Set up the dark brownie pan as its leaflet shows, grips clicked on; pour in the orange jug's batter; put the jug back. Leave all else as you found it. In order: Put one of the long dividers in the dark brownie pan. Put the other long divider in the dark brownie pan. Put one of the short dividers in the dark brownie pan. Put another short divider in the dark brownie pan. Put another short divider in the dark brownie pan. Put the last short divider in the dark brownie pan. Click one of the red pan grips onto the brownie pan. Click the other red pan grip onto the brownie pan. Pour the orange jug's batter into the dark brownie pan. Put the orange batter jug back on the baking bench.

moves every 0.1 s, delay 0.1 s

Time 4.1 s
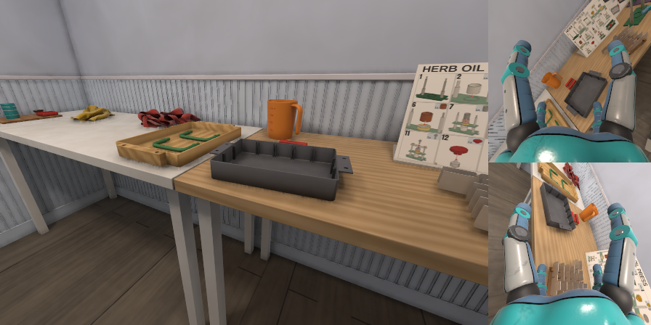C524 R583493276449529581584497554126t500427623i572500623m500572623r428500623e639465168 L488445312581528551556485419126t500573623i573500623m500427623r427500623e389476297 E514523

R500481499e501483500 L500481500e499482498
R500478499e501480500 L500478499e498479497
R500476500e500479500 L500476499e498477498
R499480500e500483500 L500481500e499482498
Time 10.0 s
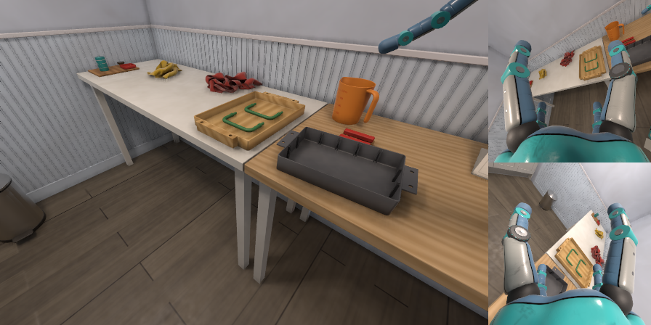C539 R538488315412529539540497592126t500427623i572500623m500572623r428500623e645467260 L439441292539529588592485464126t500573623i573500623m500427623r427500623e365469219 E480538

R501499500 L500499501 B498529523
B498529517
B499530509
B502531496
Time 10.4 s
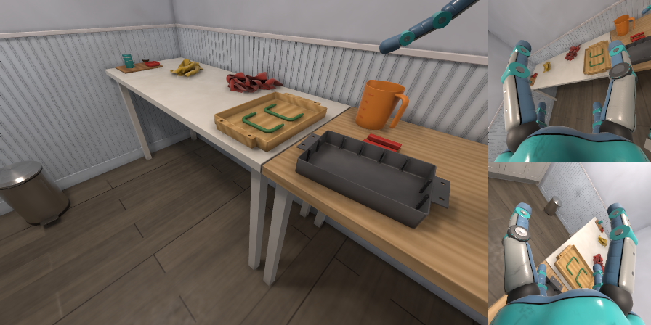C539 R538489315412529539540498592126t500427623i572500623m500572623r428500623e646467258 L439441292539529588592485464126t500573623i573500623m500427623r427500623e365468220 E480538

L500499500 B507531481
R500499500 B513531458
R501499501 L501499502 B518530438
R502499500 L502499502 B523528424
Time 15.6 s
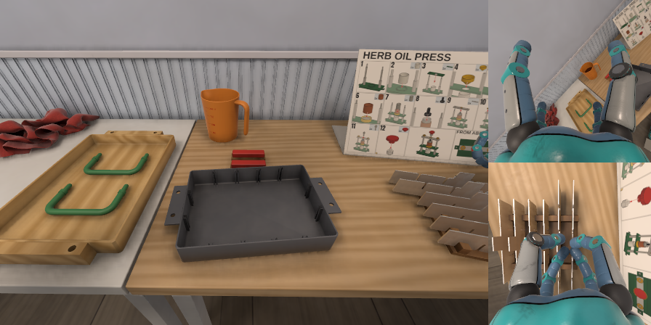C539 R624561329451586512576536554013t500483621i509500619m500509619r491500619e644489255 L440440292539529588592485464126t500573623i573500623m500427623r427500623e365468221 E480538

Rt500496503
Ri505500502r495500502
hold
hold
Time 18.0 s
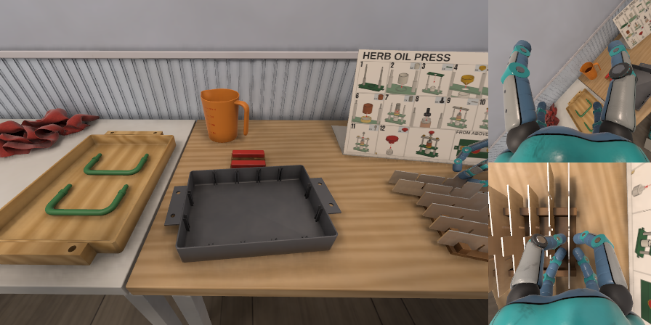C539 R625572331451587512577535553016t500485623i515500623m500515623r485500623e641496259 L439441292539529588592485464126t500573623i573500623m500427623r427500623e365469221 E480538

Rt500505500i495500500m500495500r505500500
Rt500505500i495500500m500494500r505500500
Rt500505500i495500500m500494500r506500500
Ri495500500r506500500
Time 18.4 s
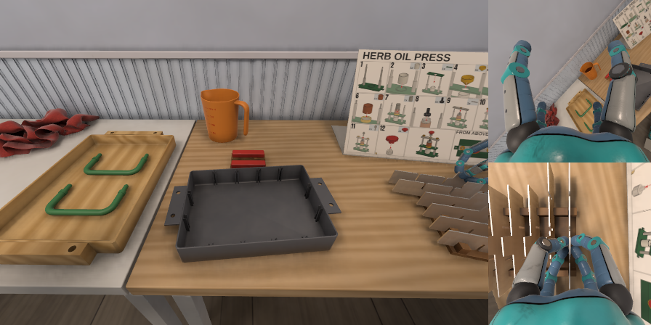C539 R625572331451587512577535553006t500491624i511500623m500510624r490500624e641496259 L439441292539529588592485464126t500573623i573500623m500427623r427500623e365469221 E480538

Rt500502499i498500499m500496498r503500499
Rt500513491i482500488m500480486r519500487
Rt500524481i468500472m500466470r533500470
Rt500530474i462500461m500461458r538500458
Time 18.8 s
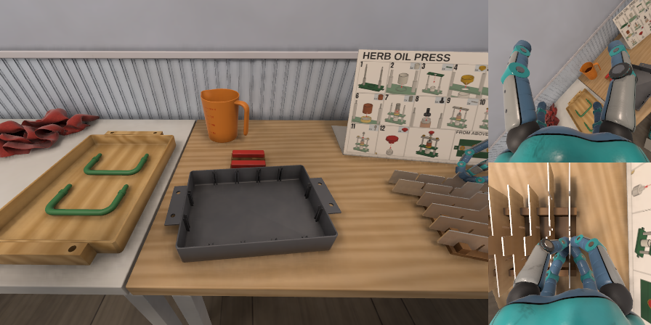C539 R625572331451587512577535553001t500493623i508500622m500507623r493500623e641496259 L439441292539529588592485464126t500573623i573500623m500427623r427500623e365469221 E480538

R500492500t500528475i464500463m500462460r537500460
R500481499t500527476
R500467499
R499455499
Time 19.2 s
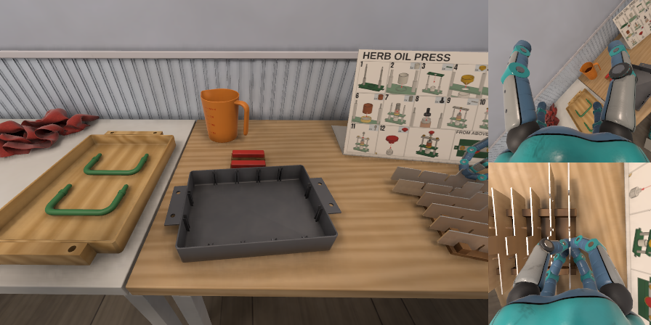C539 R625567331452587512577535553000t500494622i507500622m500507623r494500623e643491257 L439441292539529588592485464126t500573623i573500623m500427623r427500623e365469221 E480538

R487457498500499500500
R467471494500497500500
R452486491500496500500e503484500
R446494489500496501500e501490503
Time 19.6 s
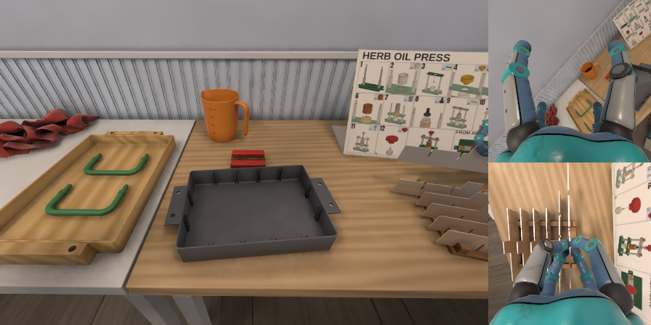C539 R616552329452587511576535555000t500494622i507500622m500507623r494500623e646480255 L439441292539529588592485464126t500573623i573500623m500427623r427500623e365469221 E480538

R444498489500496501500
R445499489500495501500
R445498490500495501500
R445498489500496500500
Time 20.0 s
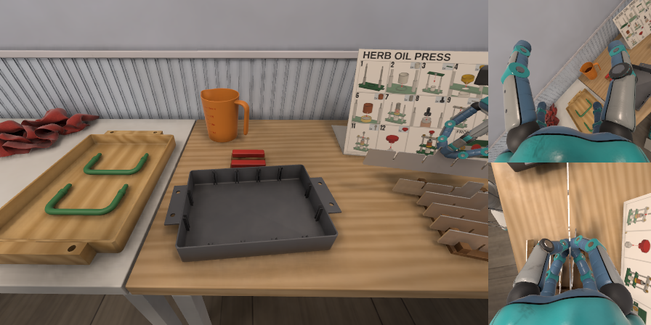C539 R592551325451587508572535560000t500494622i507500622m500507623r494500623e645480259 L439440292539529588592485464126t500573623i573500623m500427623r427500623e365468221 E480538

R444498489500496500500
R444499490500495501500
R445499490500495501500
R445499489500496500500
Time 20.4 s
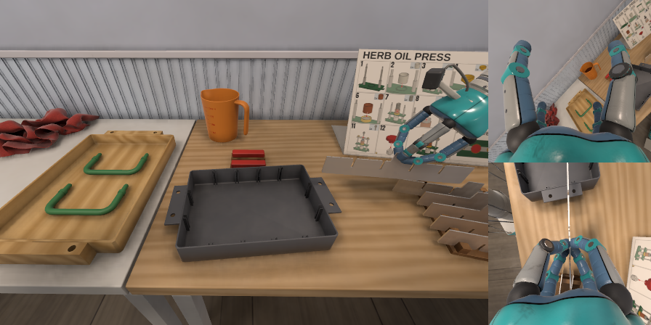C539 R568552320450587504567536565000t500494622i507500622m500507623r494500623e640487267 L439440292539529588592485464126t500573623i573500623m500427623r427500623e365468221 E480538

R445498489500496500500
R445498490500495501500
R445498490500495501500
R445499489500496500500
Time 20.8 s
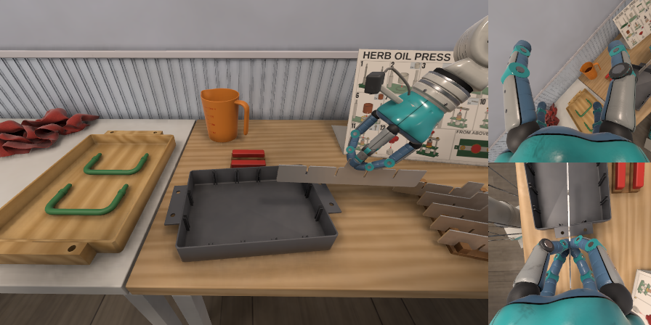C539 R544552316450587501563536569000t500494622i507500622m500507623r494500623e630500278 L439440292539529588592485464126t500573623i573500623m500427623r427500623e365468221 E480538

R445499489500496500500
R444498490501496500500
R446500490501496500500t500526478i465500464r537500459
R448502490500496501500
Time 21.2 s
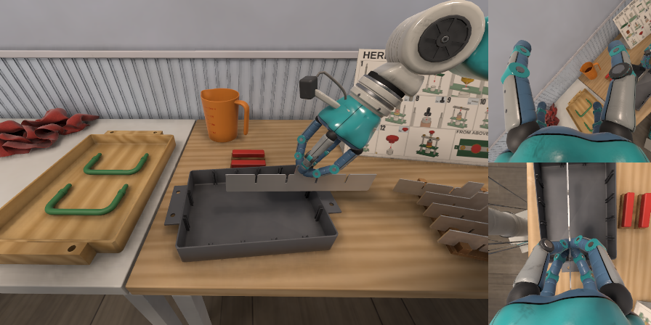C539 R523552312450587498559535573000t500494622i507500622m500507623r494500623e617509286 L439440292539529588592485464126t500573623i573500623m500427623r427500623e365468221 E480538

R459507492500496501500
R478514495
R493514498
R499507498
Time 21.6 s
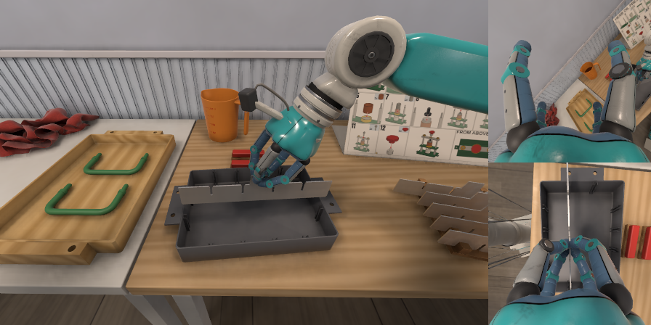C539 R506557309450587496555535576000t500494622i507500622m500507623r494500623e602517290 L439440292539529588592485464126t500573623i573500623m500427623r427500623e366468221 E480538

hold
hold
R501499500
hold
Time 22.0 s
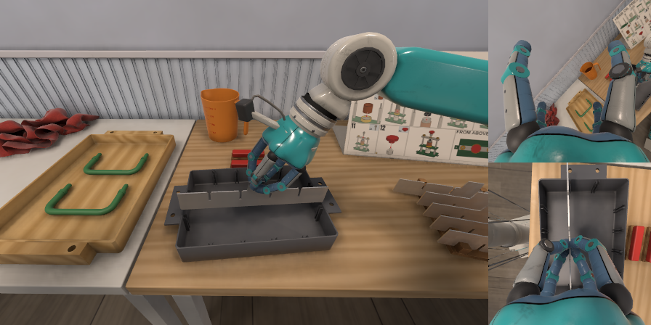C539 R505558308450587496555535576000t500494622i507500622m500507623r494500623e602517290 L439440292539529588592485464126t500573623i573500623m500427623r427500623e366468221 E480538

hold
hold
R500499499501500498500
R500500499501501497500
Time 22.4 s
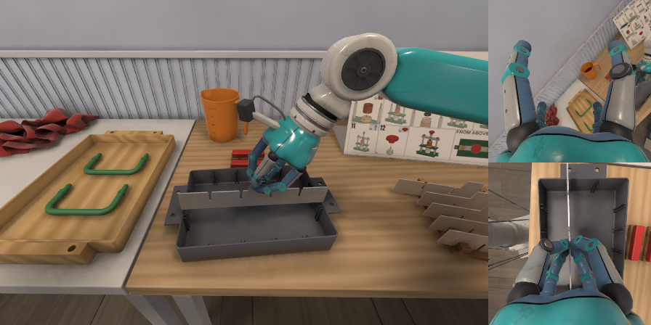C539 R506558309451587496555534576000t500494622i507500622m500507623r494500623e601517290 L439440292539529588592485464126t500573623i573500623m500427623r427500623e365468221 E480538

R499501498501501497500
R499501498502501497500
R499501498502501497500
R499502498501501497500
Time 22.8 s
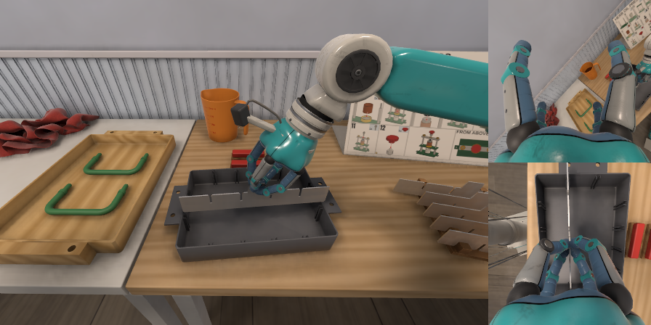C539 R505559308454589499558531576000t500494622i507500622m500507623r494500623e600518291 L439440292539529588592485464126t500573623i573500623m500427623r427500623e365468221 E480538

R500504499501501498500
R500505499r538500458
R499504499
R497503499
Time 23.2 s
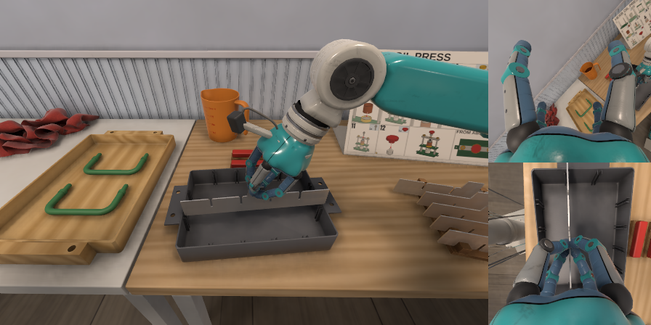C539 R505561308457590500559528575000t500494622i507500622m500507623r494500623e599519290 L439440292539529588592485464126t500573623i573500623m500427623r427500623e365468221 E480538

R498504499
R499505500
R502509500500500502500
R503512499500500503500
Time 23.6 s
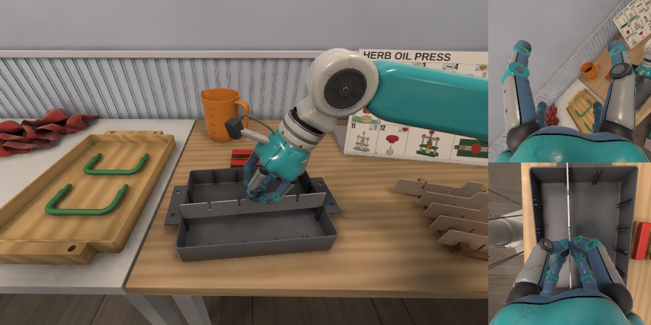C539 R504564308456590500559529575000t500494622i507500622m500507623r494500623e598520289 L439440292539529588592485464126t500573623i573500623m500427623r427500623e365468221 E480538

R502514499
R500514499500500501500
R500512499
R500509499
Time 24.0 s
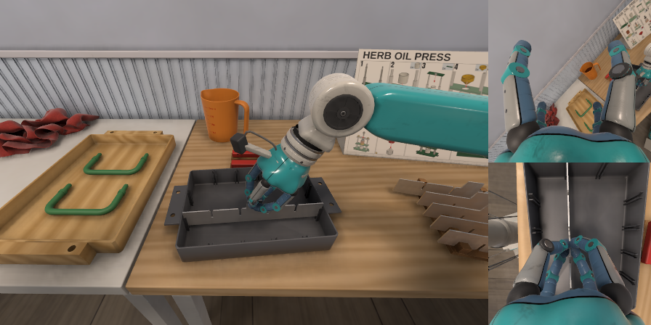C539 R505570308454589500558530575000t500494622i507500622m500507623r494500623e599522287 L439440292539529588592485464126t500573623i573500623m500427623r427500623e365468221 E480538

R500506500
R500504499e500498501
R501501499e500498502
hold
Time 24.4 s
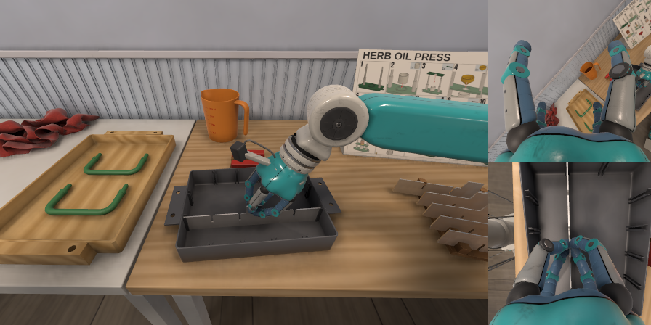C539 R505573308454589500558530575000t500494622i507500622m500507623r494500623e599522287 L439441292539529588592485464126t500573623i573500623m500427623r427500623e365468221 E480538

hold
L501498499
Rt500520485i471501476m499468472r532501470
Rt500507496i489500494m500487493r513500492
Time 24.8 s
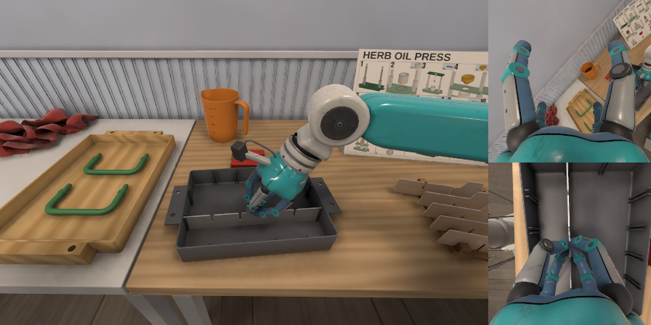C539 R505573308454589500558530575000t500494622i507500622m500507623r494500623e599522287 L439440292539529588592485464126t500573623i573500623m500427623r427500623e365468221 E480538

R500500500t500499500i501500500m500501500r499500500
Rt500498500i502500500m500502500r498500500
Rt500498500i503500500m500503500r497500500
Rt500497499i503500499m500504499r496500499
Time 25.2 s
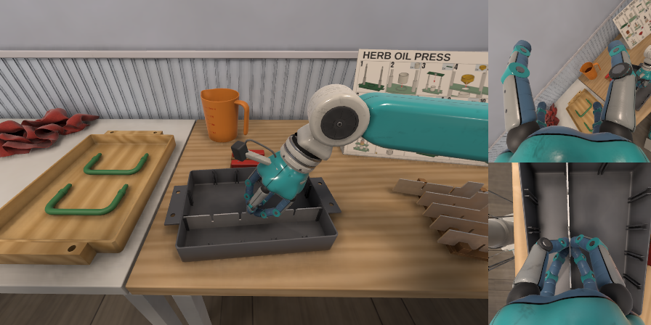C539 R505573308454589500558530575005t500491623i510500622m500510623r491500623e599522287 L439440292539529588592485464126t500573623i573500623m500427623r427500623e365468221 E480538

Rt500490500i510500500m500510500r490500500
Rt500488500i511500500m500511499r490500500
Rt500493501i507500502m500507501r493500501
Ri502500501
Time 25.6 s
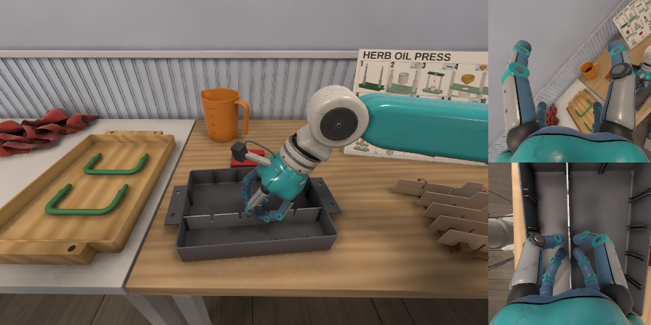C539 R505573308454589500558530575025t500480623i519500622m500519622r482500623e599522287 L439440292539529588592485464126t500573623i573500623m500427623r427500623e365468221 E480538

Rm500500501
Rt500501500m500499500
hold
hold
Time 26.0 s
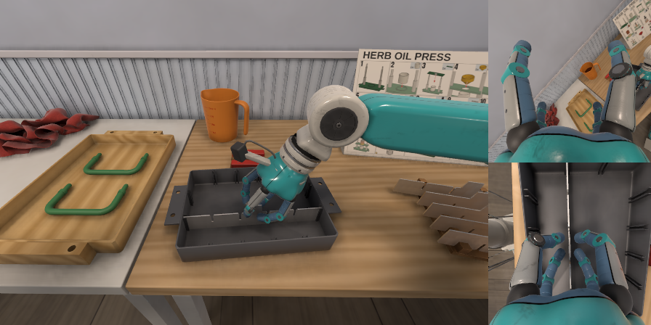C539 R505573308454589500558530575025t500481623i519500623m500519623r481500623e599522287 L439440292539529588592485464126t500573623i573500623m500427623r427500623e365468221 E480538

R500496499
R501487499
R503476500
R512468501500501500500
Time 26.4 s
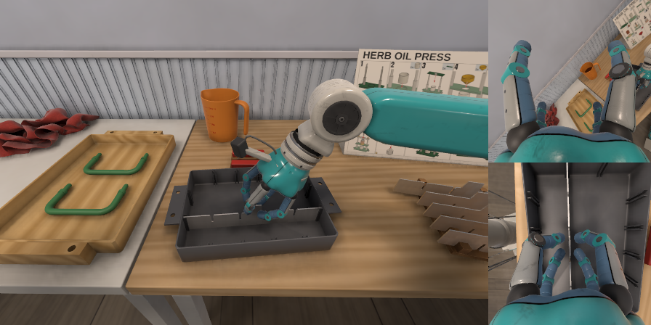C539 R505568308454589500558530575024t500481623i519500623m500519623r481500623e600521288 L439440292539529588592485464126t500573623i573500623m500427623r427500623e365468221 E480538

R525467503500502500500
R539478504499503500500
R548490505499503500500
R552497505499503501500
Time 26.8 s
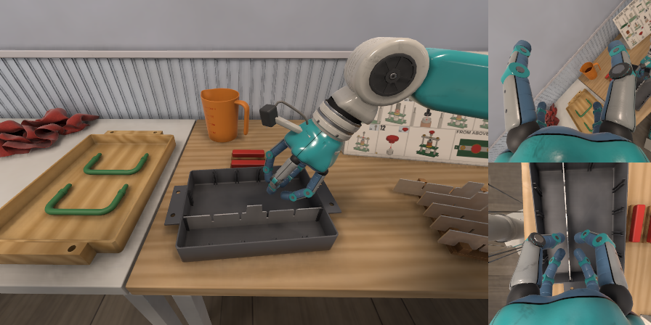C539 R517559310454589501561531573024t500481623i519500623m500519623r481500623e609515287 L439440292539529588592485464126t500573623i573500623m500427623r427500623e365468221 E480538

R552498505500504501500
R552498505500504500500
R552498506500504500500e535466479
R552498506500504500500
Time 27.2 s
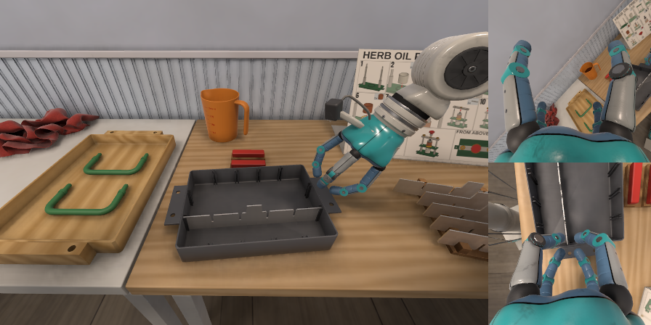C539 R543559313453588504565532569024t500481623i519500623m500519623r481500623e631501276 L439440292539529588592485464126t500573623i573500623m500427623r427500623e365468221 E480538

R553499506499504500500
R552499506499504501500
R552498506500504501500
R552498506500504500500
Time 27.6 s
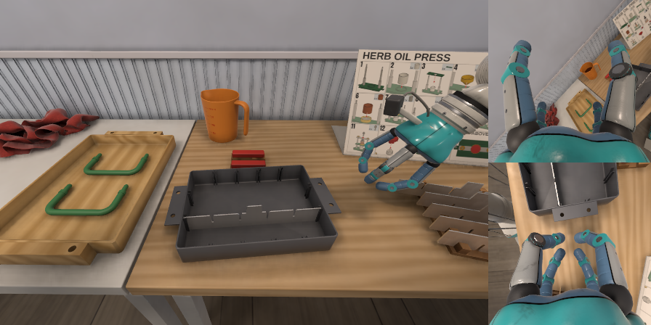C539 R562559316452588506568533565024t500481623i519500623m500519623r481500623e639490269 L439441292539529588592485464126t500573623i573500623m500427623r427500623e365468221 E480538

R552498506500503500500
R552499506499503501500
R553499506499504501500
R552498506500504500500
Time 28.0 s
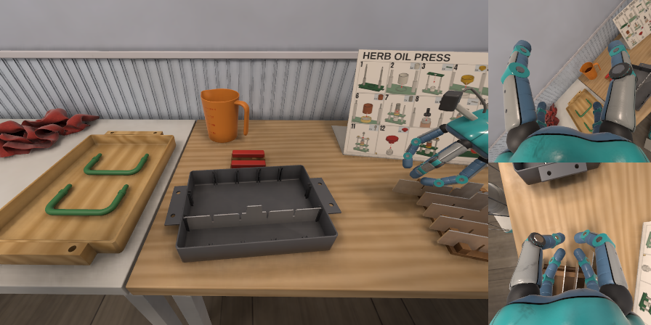C539 R588558319452587508572534560024t500481623i519500623m500519623r481500623e645475260 L439441292539529588592485464126t500573623i573500623m500427623r427500623e365468221 E480538

R552498506500504500500
R552498506500504500500
R552499505499504501500
R549503505499503501500
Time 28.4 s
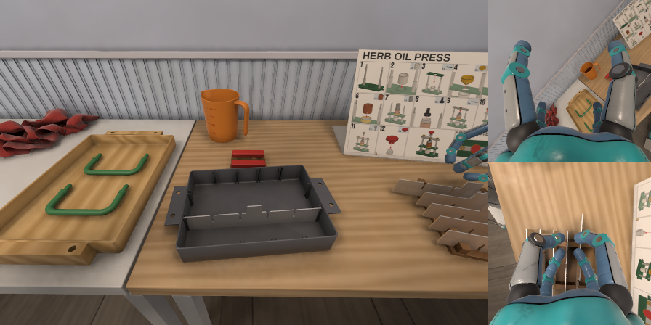C539 R610558322452587511575535556024t500481623i519500623m500519623r481500623e647474254 L439441292539529588592485464126t500573623i573500623m500427623r427500623e365468221 E480538

R544507505500503500500
R528512503
R513515501500501500500
R503510500
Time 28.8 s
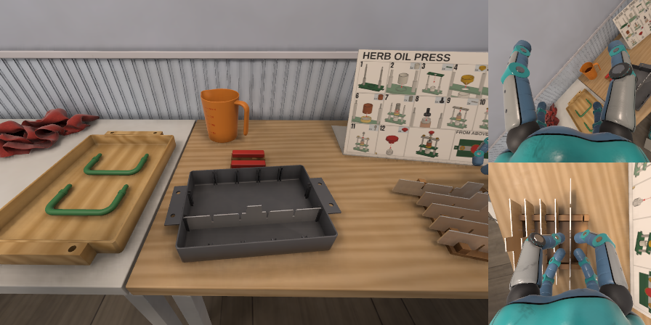C539 R623563323451586512576536554024t500481623i519500623m500519623r481500623e646481253 L439441292539529588592485464126t500573623i573500623m500427623r427500623e365468221 E480538

R501503500
hold
hold
hold
